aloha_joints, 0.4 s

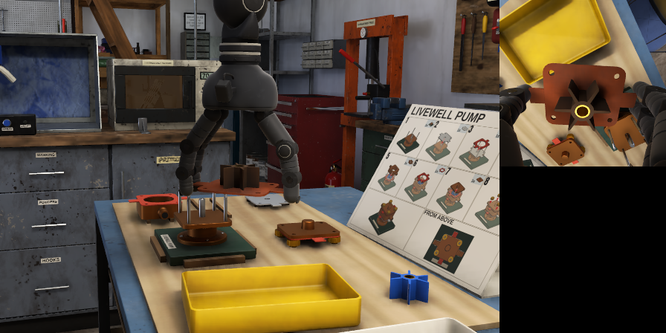R joints 124 40 -117 136 -69 15 50, 542 -173 166, 0 1 -100, -67 74 0, 138, tips 0 -81 178, 15 79 179, -15 80 179. Torso joints 656. Base. Camera 152 -927 331, 47 87 -16, 88 -47 1
[2.162, 0.706, -2.037, 2.374, -1.206, 0.253, 0.877, 0.91, 0.000, -0.081, 0.178, 0.015, 0.079, 0.179, -0.015, 0.080, 0.179, 0.656, 0.000, 0.000, 0.000]

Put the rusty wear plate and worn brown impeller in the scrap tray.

[2.158, 0.876, -2.147, 2.400, -1.236, 0.164, 0.365, 0.81, 0.000, -0.073, 0.179, 0.015, 0.074, 0.180, -0.015, 0.074, 0.181, 0.656, 0.000, 0.000, 0.000]
